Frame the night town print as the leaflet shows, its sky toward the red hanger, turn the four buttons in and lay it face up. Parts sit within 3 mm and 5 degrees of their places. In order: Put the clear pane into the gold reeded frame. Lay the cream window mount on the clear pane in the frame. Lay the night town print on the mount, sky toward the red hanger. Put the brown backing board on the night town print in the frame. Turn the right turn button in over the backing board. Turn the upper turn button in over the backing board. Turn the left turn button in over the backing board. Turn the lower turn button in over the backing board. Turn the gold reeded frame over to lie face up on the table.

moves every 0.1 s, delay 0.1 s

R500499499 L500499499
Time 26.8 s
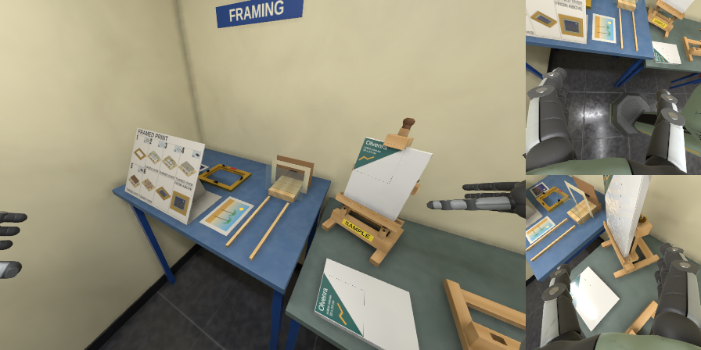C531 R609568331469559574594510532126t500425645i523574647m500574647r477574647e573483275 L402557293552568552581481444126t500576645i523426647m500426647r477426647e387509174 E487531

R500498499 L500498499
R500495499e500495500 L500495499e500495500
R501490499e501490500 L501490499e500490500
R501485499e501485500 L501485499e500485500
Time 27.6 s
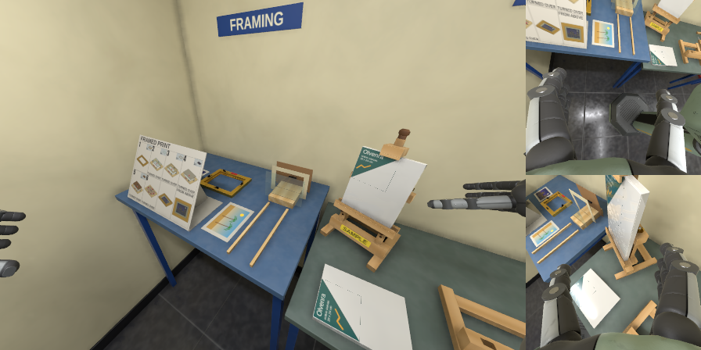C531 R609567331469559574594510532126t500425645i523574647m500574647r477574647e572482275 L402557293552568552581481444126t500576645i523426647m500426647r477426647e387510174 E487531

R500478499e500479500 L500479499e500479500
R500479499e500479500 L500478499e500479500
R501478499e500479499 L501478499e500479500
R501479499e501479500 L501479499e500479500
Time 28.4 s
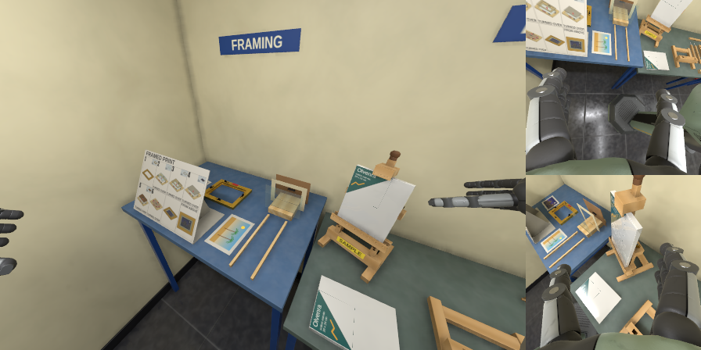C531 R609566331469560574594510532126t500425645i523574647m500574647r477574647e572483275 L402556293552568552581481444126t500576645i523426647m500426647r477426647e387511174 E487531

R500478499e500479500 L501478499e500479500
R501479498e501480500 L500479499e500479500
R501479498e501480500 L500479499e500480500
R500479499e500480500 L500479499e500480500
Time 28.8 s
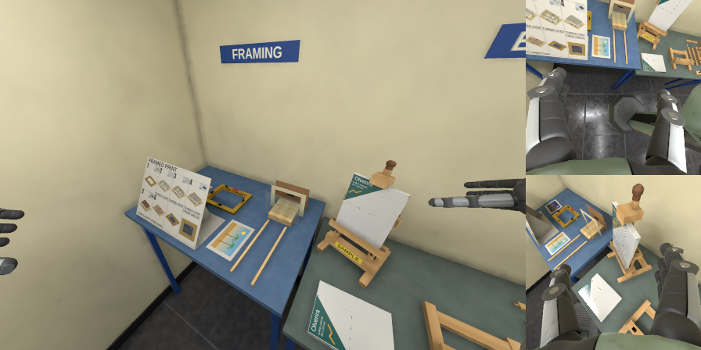C531 R609566331469560574594510532126t500425645i523574647m500574647r477574647e572483275 L402556293552568552581481444126t500576645i523426647m500426647r477426647e387510174 E487531

R500480499e500480500 L501480498e500480500
R500481499e501480501 L501481498e500480500
R501479499e501480500 L500479499e500480500
R501478499e500480500 L500478499e500480500
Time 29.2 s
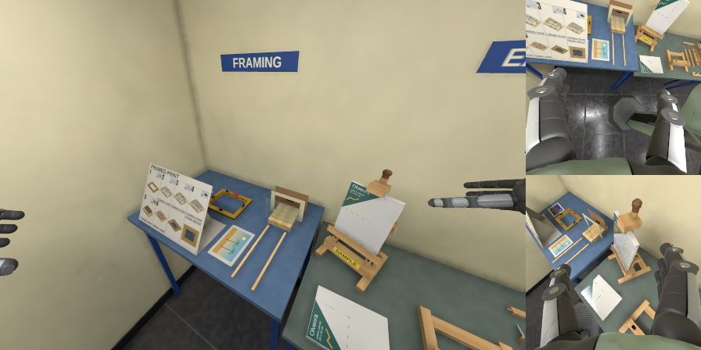C531 R609566331469560574594510532126t500425645i523574647m500574647r477574647e572483275 L402556293552568552581481444126t500576645i523426647m500426647r477426647e387511174 E487531

R500479498e500480500 L501479499e500480500
R500480498e500480500 L500480499e500480500
R500480499e501480500 L500480498e500480500
R500481499e502480501 L500481498e500480500
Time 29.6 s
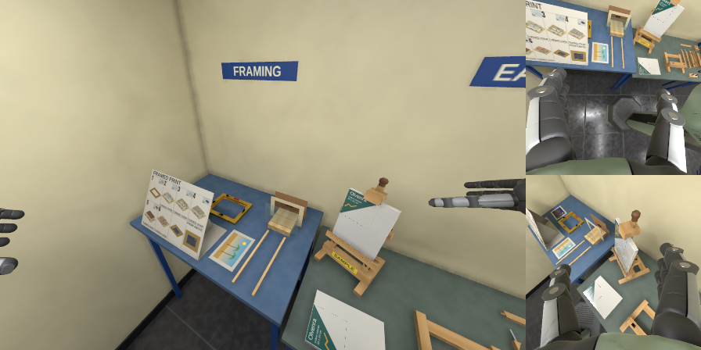C531 R609566331469560574594510532126t500425645i523574647m500574647r477574647e572483275 L402556293552568552581481444126t500576645i523426647m500426647r477426647e387510174 E487531

R501484499e503481502 L501484499e500479500
R501488499e503485502 L501488499e499483501
R500493499e501492501 L501493499e500492500
hold
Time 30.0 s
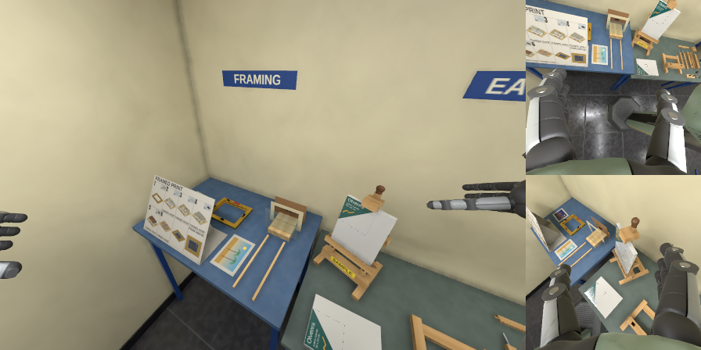C531 R609568331469560574594510532126t500425645i523574647m500574647r477574647e572483275 L402558293552568552581481444126t500576645i523426647m500426647r477426647e387510174 E487531

hold
hold
R501499498
hold
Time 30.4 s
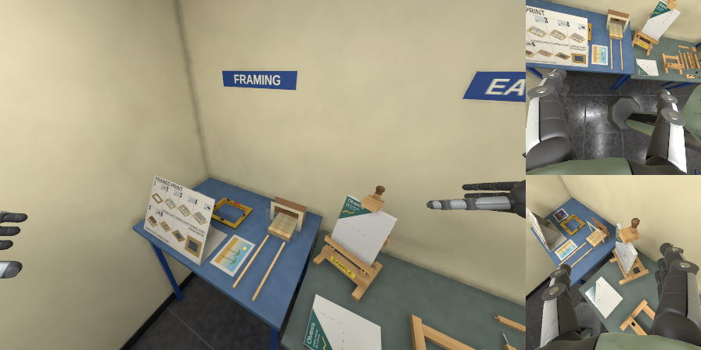C531 R609568331469560574594510532126t500425645i523574647m500574647r477574647e572482275 L402557293552568552581481444126t500576645i523426647m500426647r477426647e387509174 E487531

Rt500502500i500498500m500498500r500498500 Lt500497500i500503500m500503500r500503500
Rt500506500i500494500m500494500r500494500e501498494 Lt500494500i500506500m500506500r500506500e497503499
Rt500509500i500491500m500491500r500491500 Lt500491500i500509500m500509500r500509500
Rt500510500i500490500m500490500r500490500 L500499498t500490500i500510500m500510500r500510500
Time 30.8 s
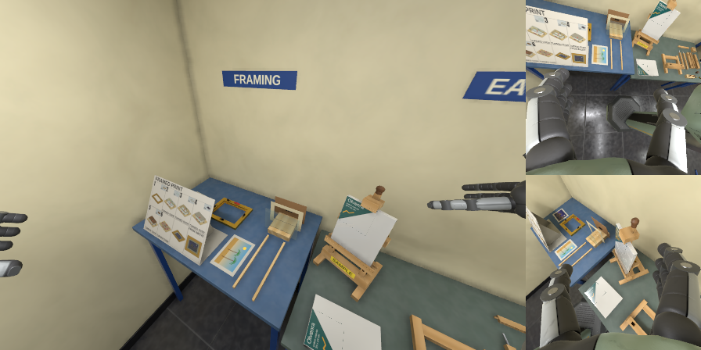C531 R609568331469559574594510532122t500429645i523569647m500569647r477569647e573482274 L402557293552568552581481444122t500571645i523431647m500431647r477431647e386510174 E487531

Rt500509499i500490499m500490499r500490499 Lt500490500i500510500m500510500r500510500
R500499499t500508499i500490499m500490499r500490499 Lt500492500i500510500m500510500r500510500
Rt500506500i500490500m500490500r500490500 Lt500494500i500511500m500511500r500511500
Rt500506500i500490500m500490500r500490500 Lt500494500i500511500m500511500r500511500
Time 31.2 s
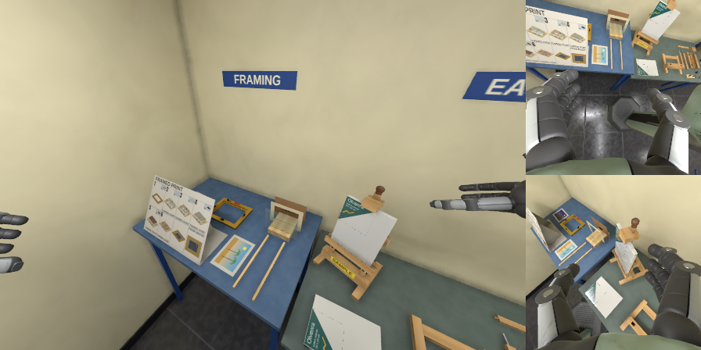C531 R609568331469560574594510532099t500440645i523556646m500556646r477556646e573482274 L402557293552568552581481444099t500560646i523444647m500444647r477444647e386510174 E487531

Rt500507500i500489500m500489500r500489500 Lt500493500i500511500m500511500r500511500
Rt500508500i500488500m500488500r500488500 Lt500492499i500511500m500511500r500511500
Rt500509500i500488500m500488500r500488500 Lt500492499i500511500m500511500r500511500
Rt500509500i500488500m500488500r500488500 Lt500491500i500512500m500512500r500512500
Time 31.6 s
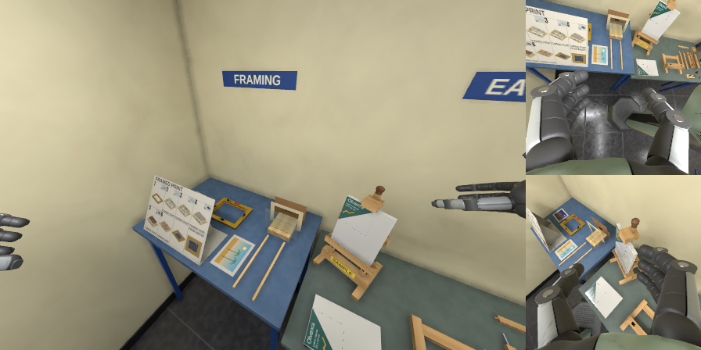C531 R609568331469560574594510532081t500446645i523544646m500544646r477544646e573482274 L402557293552568552581481444081t500554646i523456647m500456647r477456647e386510174 E487531

Rt500510500i500489500m500489500r500489500 Lt500490500i500510500m500510500r500510500
Rt500510499i500489500m500489500r500489500 Lt500490500i500505500m500505500r500505500
Rt500510499i500495500m500495500r500495500 Lt500490500i500503500m500503500r500503500
Rt500510500i500495500m500495500r500495500 Lt500490500
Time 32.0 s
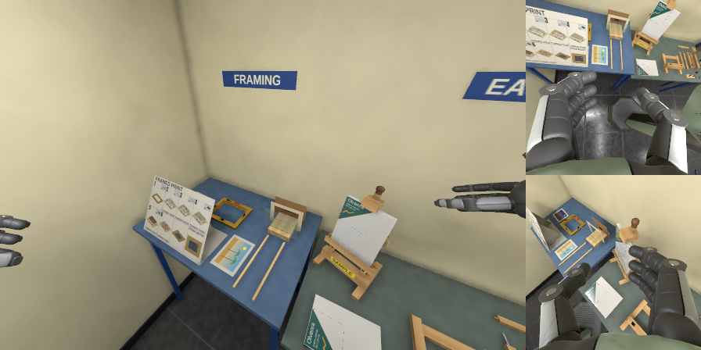C531 R609568331469560574594510532054t500457645i523529647m500529647r477529647e573482274 L402557293552568552581481444058t500543645i523467647m500467647r477467647e386510174 E487531

Rt500510500 Lt500498500i500502500m500502500r500502500
Rt500511500i500498500m500498500r500498500 Lt500492499i500506499m500506499r500506499
Rt500505499i500496499m500496499r500496499 Lt500498500i500501500m500501500r500501500
Rt500501500i500499500m500499500r500499500 Lt500497500i500500499m500500499r500500499
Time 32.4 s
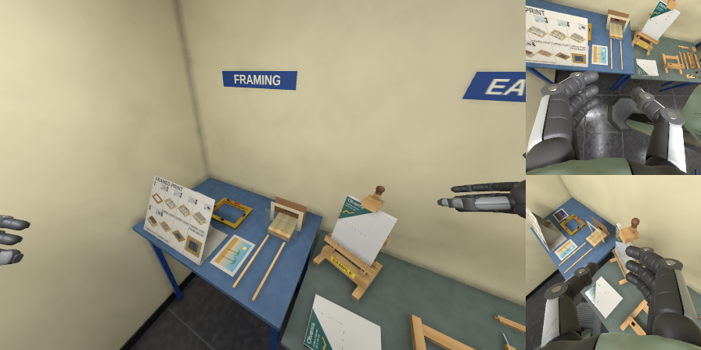C531 R609568331469560574594510532040t500468645i523526647m500526647r477526647e573482274 L402557293552568552581481444046t500535645i523471647m500471647r477471647e386510174 E487531

Rt500502500i500501500m500501500r500501500 Lt500498500i500498500m500498500r500498500
Rt500503500i500499500m500499500r500499500
Rt500511498i500495499m500495499r500495499
Rt500501500i500501500m500501500r500501500
Rt500500501
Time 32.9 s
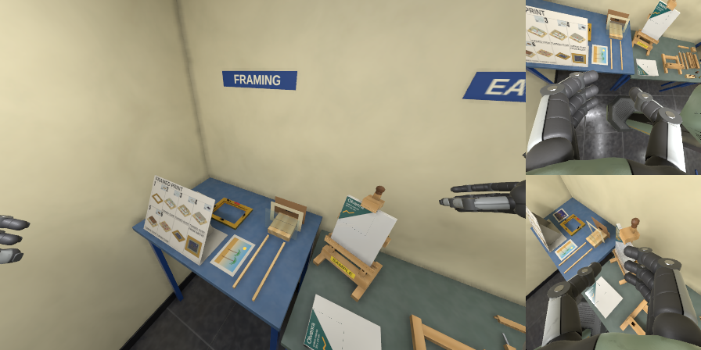C531 R609568331469560574594510532031t500474644i523523646m500523646r477523646e573482274 L402557293552568552581481444046t500533645i523470646m500470646r477470646e386510174 E487531

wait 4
R501499498 L501499498
hold
R501499498
L500499498
hold
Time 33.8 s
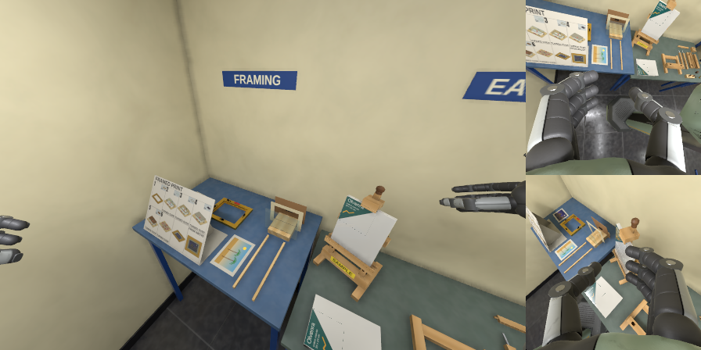C531 R609568330469560574594510532036t500472645i523526646m500526646r477526646e573482274 L402557293552568552581481444046t500533645i523470646m500470646r477470646e386510174 E487531

hold
L500499499
L498499499500498498500e495506498
L496500500500495495500e492511497
R500499498 L493501501499493493500e490514497
L491502502498491491500e488517497
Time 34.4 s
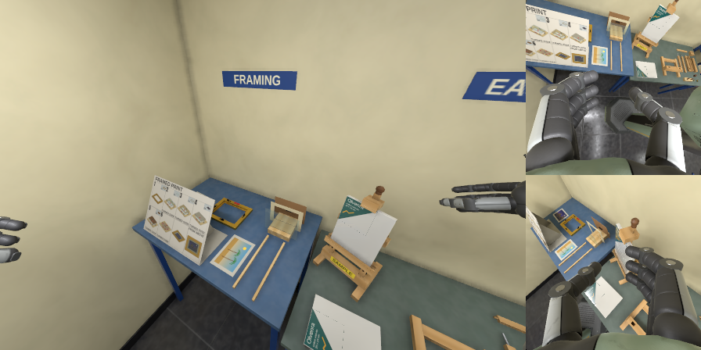C531 R609568330469560574594510532036t500472645i523526646m500526646r477526646e573482274 L401557293552566554582478447046t500533645i523470646m500470646r477470646e384513173 E487531

L489503504497488488500e485522497
L488505506496486485500e482527498
L489508508495485483500e480531500
L490511510493485480500e479532503
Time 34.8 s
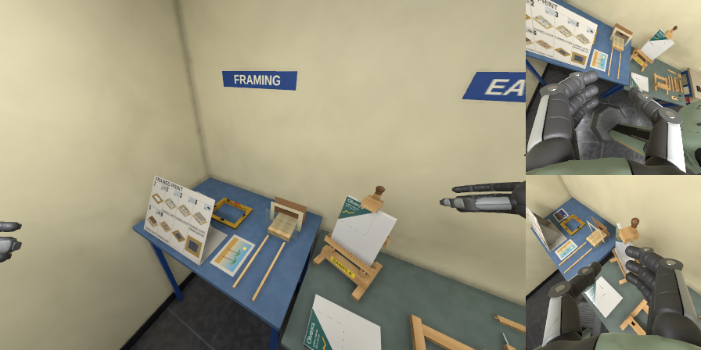C531 R609568330469560574594510532036t500472645i523526646m500526646r477526646e573482274 L396559296554559560584461463046t500533645i523470646m500470646r477470646e378522172 E487531

L491513513492485478500e477536507
L494516516490485477500e476538512
L500518519487486477500e475538518
L505520521485487477500e476538525
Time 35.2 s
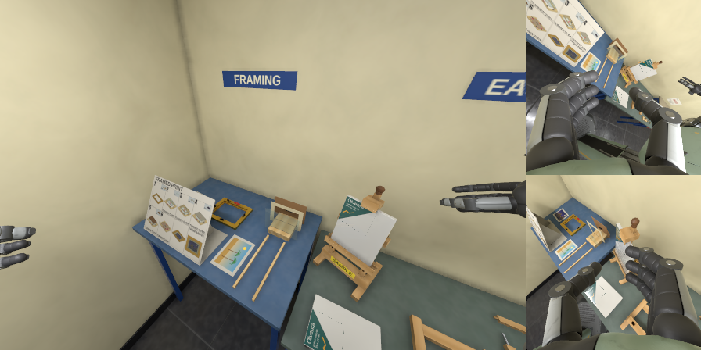C531 R609568330469560574594510532036t500472645i523526646m500526646r477526646e573482274 L393565302557548566572431488046t500533645i523470646m500470646r477470646e368538175 E487531

L511522524483488477500e477535530
L517524526480489478500e477533536
R501500499 L523525527478490481500e479528543
L528524527477491484500e481521547
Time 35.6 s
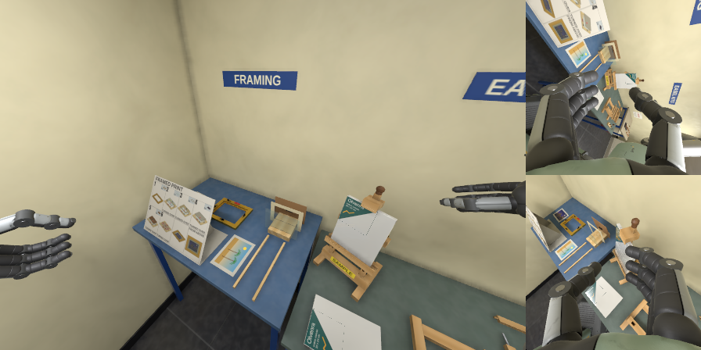C531 R609568330469560574594509532036t500472645i523526646m500526646r477526646e573482274 L397575313562545564543412520046t500533645i523470646m500470646r477470646e357554187 E487531

L531523525476492487500e486514551
L533523523475492490500e489508553
Re500500500 L534523520475491494500e493501555
L531520517476490499500e496492553
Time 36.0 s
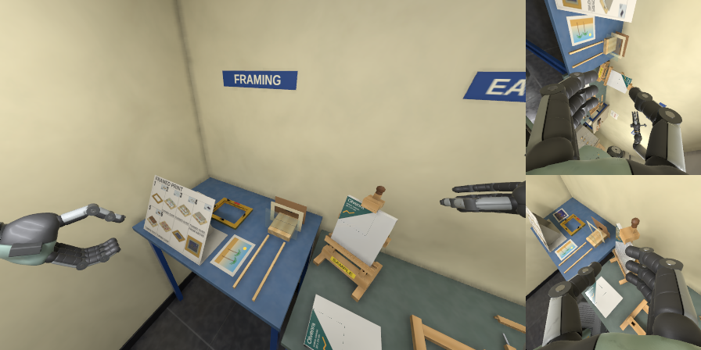C531 R609568330469560574594509532036t500472645i523526646m500526646r477526646e573482273 L410587324565553554520419556046t500533645i523470646m500470646r477470646e351560209 E487531

L527519515477488503500e502484554
L520518512479487506500e505478549
L514516510481486509500e507474545
L507512508484485511500e512470542
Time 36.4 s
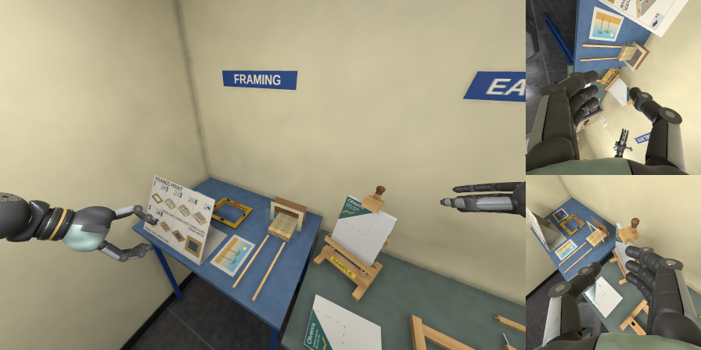C531 R609568330469560574594509532036t500472645i523526646m500526646r477526646e573482273 L421596331555572542510444582046t500533645i523470646m500470646r477470646e351554231 E487531

L500509507487485513500e513470536
L494506506490484514500e516468531
L490502505493484514500e518466526
L486498504495484514500e518468521
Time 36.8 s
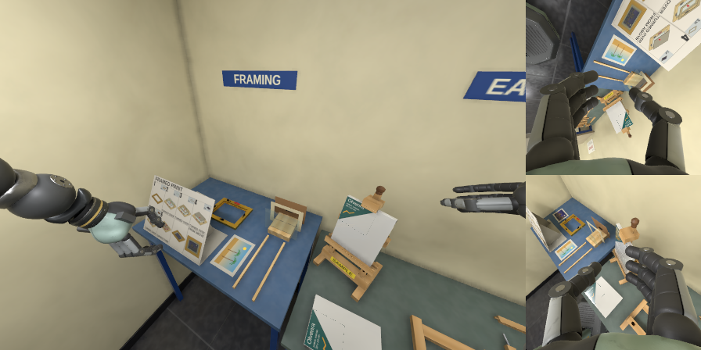C531 R609568330469560574594510532036t500472645i523526646m500526646r477526646e573482273 L421601334532588536498463593046t500533645i523470646m500470646r477470646e357541247 E487531

L484495503497485513500e518471517
L484494503499487512500e516474513
L485492502500489511500e515477511
L487492502501491509500e513482508
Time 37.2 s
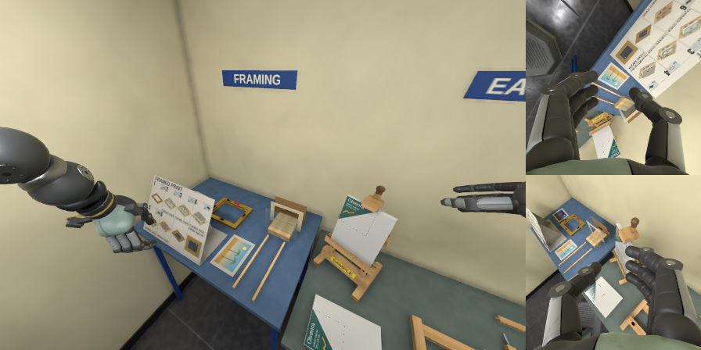C531 R609568330469560574594510532036t500472645i523526646m500526646r477526646e573482273 L414600336506593535484466593046t500533645i523470646m500470646r477470646e364529253 E487531

L489493501501492507500e510487506
L492495500501495505500e507491504
L496497499500498502500e505494503
L498499499500499501500
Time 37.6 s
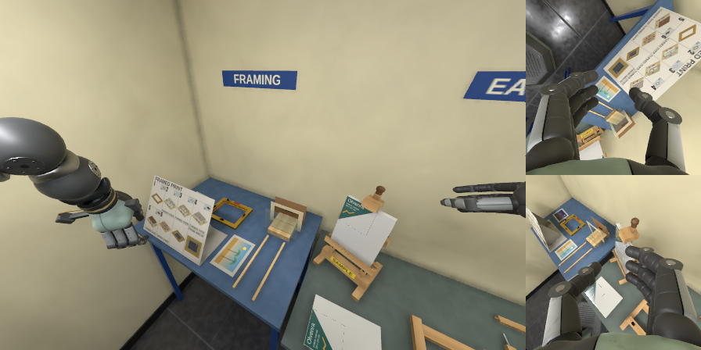C531 R609568330469560574594510532036t500472645i523526646m500526646r477526646e573482273 L409597337491593536477463590046t500533645i523470646m500470646r477470646e368522256 E487531

hold
hold
hold
R501500497499500500500 L501499498
R504504492496502500500
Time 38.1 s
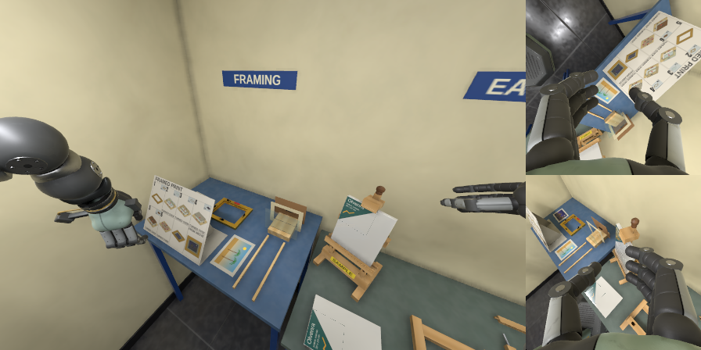C531 R609568330469560574594510532036t500472645i523526646m500526646r477526646e573482273 L408597338490593536476463590046t500533645i523470646m500470646r477470646e369522256 E487531

R509509485490504499500
R514513476483507499500
R518515466477511499500
R522513456473515498500e477508529
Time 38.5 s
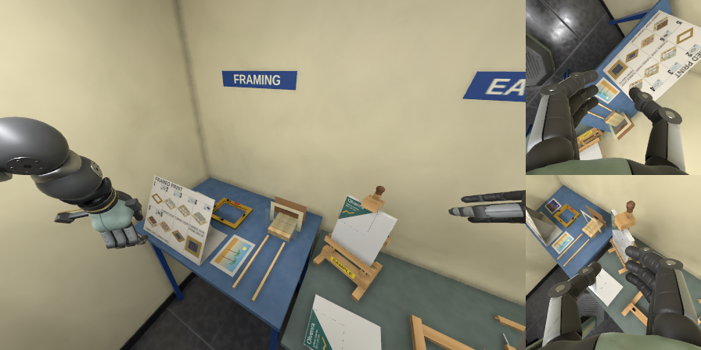C531 R613572324473570566596513525036t500472645i523526646m500526646r477526646e570482276 L409597337490593536477462590046t500533645i523470646m500470646r477470646e368522256 E487531

R524508447469518497500e473512536
R523499441466522495500e470516538
R520488438466526494500e468519538
R515476437466529491500e466524538
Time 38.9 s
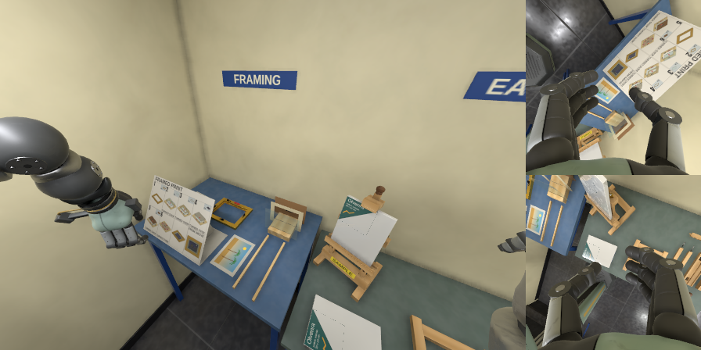C531 R623576302490594534599513492036t500472645i523526646m500526646r477526646e559487289 L409597337490593536477463590046t500533645i523470646m500470646r477470646e368522256 E487531

R508466441467530489500e466528537
R500458448470530488500e467530535
R493454457473530486500e469531531
R488453465477529485500e471532527
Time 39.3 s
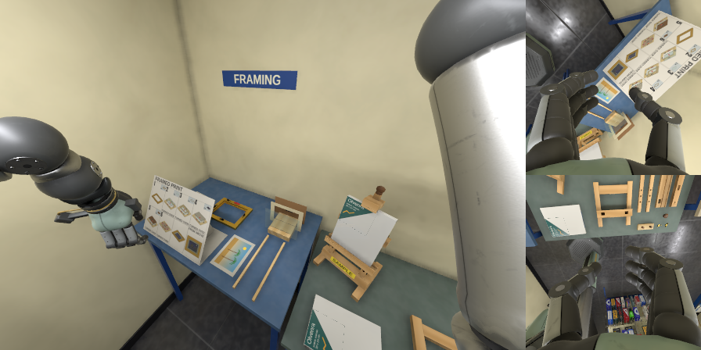C531 R627562276509599487585485449036t500472645i523526646m500526646r477526646e546497304 L409597337490593536477462590046t500533645i523470646m500470646r477470646e369522256 E487531

R484456474481525486500e475530522
R482462481484521487500e479527518
R484471487488517489500e483523514
R488480492492512492500e489516509
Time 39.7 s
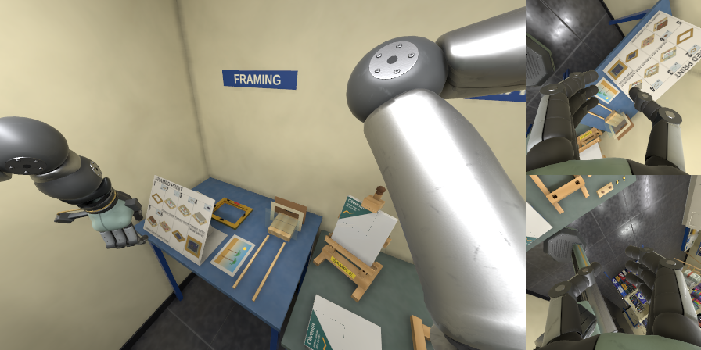C531 R621543263518587454554452431036t500472645i523526646m500526646r477526646e535509313 L409597337490593536476463590046t500533645i523470646m500470646r477470646e369522256 E487531

R494489496496506496500
hold
hold
R501500498
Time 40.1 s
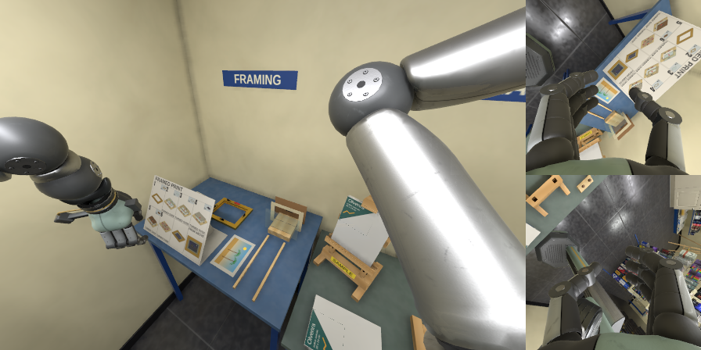C531 R617538262519582446542443429036t500472645i523526646m500526646r477526646e532514316 L409597337490593536476463590046t500533645i523470646m500470646r477470646e369522255 E487531

hold
R500500498500500500500
R501500498
R503499497500501499500
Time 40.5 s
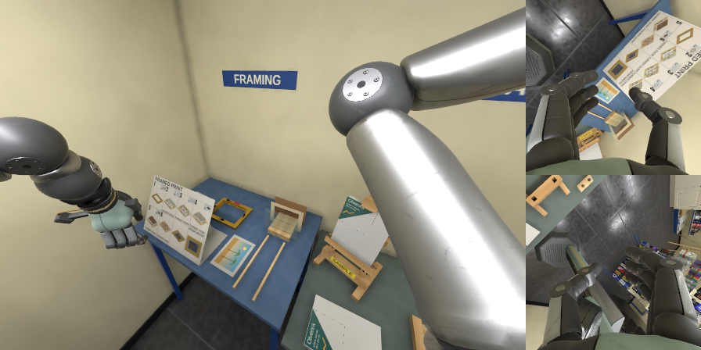C531 R617538261519582446542443429036t500472645i523526646m500526646r477526646e532514316 L409597337490593536476463590046t500533645i523470646m500470646r477470646e369522256 E487531

R505498494499503498500e499500500
R506498491498505498500e499500499
R507497490498506497500e500499499
R508496488498507496500e501500500 L500499499
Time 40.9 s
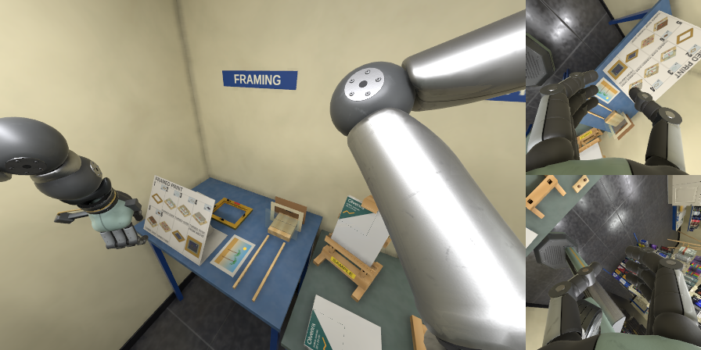C531 R618537260519581444538441428036t500472645i523526646m500526646r477526646e533514316 L409597337490593536476463590046t500533645i523470646m500470646r477470646e369522256 E487531

R508495485497508495500e502500501
R508494483496509495500e502501501
R508493482496510494500e503500501
R507492481495511494500e504500501
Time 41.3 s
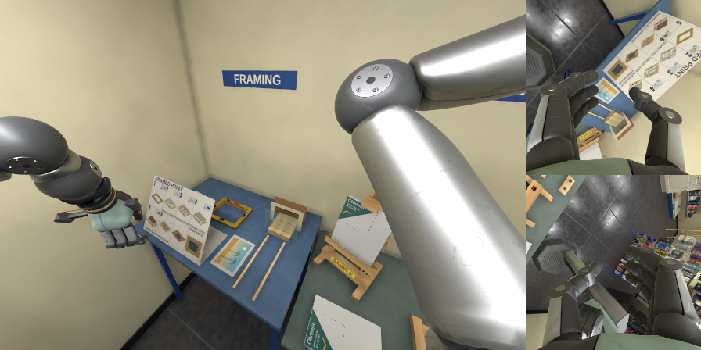C531 R622535254517577439525436427036t500472645i523526646m500526646r477526646e535513316 L409597337490593536477463590046t500533645i523470646m500470646r477470646e369522256 E487531

R506491479495512493500e504500501
R504491479494513493500e504501501
R501490479494514493500e505501501
R499489480494514492500e505501502
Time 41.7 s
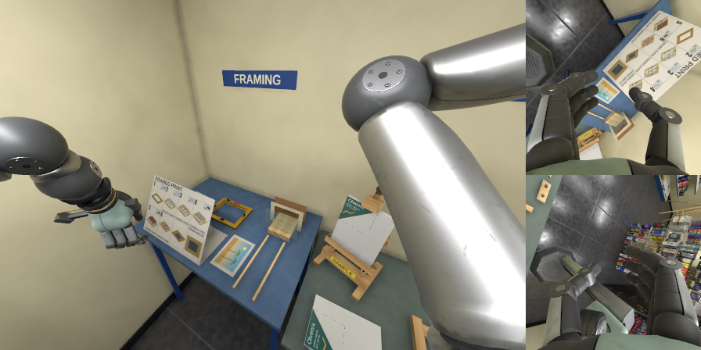C531 R624531245512571430505430429036t500472645i523526646m500526646r477526646e537512316 L409597337490593536476463590046t500533645i523470646m500470646r477470646e369522256 E487531

R496489480493515492500e505501502
R493490481493515492500e506500501
R491491483493515492500e506501502
R489490485493515492500e507501502
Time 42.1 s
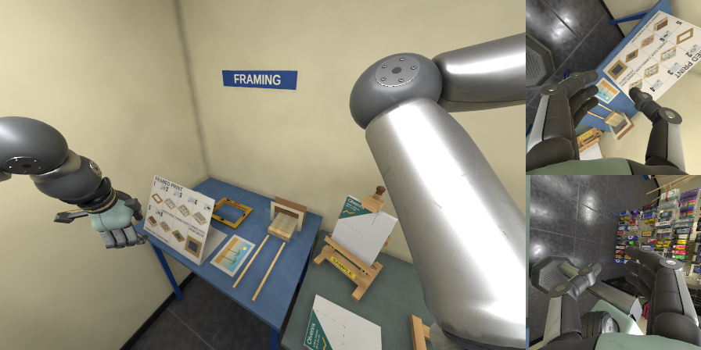C531 R622526237503563423482424437036t500472645i523526646m500526646r477526646e540511316 L409597337490593536476463590046t500533645i523470646m500470646r477470646e369522256 E487531

R487491487494515492500e507501502
R486492489494515493500e507501502
R484493491494515493500e507501501
R484494494494514493500e506501501
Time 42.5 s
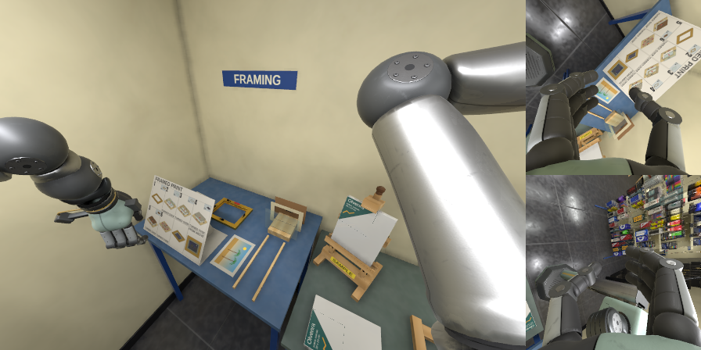C531 R616523232492556418460423451036t500472645i523526646m500526646r477526646e543511316 L409597337490593536477463590046t500533645i523470646m500470646r477470646e369522256 E487531

R484495497494513493500e506502502
R484496498494512494500e506502502
R485498499495511494500e506502502
R486499500496510494500e506502503
